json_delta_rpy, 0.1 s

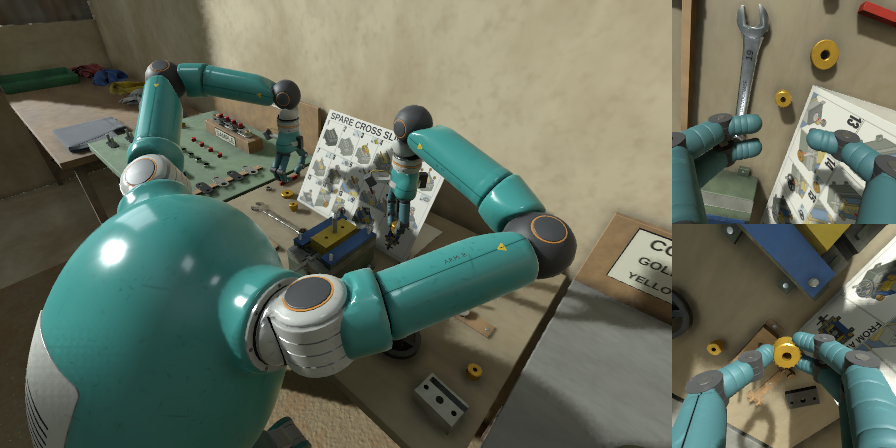R 450 -119 984, 0 -1 -100, 70 71 -1, 15, tips 0 -16 145, 12 16 146, -12 16 146. L 450 253 958, 0 0 -100, 97 24 0, 36, tips 0 28 130, 12 -26 131, -12 -26 130. Base. Camera -96 -437 1453, 58 54 -61, 69 -72 2

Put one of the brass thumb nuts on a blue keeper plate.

{"right": {"position": {"x": -5.5, "y": 17.0, "z": -0.1}, "rotation": {"roll": -0.2, "pitch": 0.0, "yaw": 7.2}, "grip": 0.00}, "left": {"rotation": {"roll": -0.1, "pitch": 0.1, "yaw": 0.2}}}
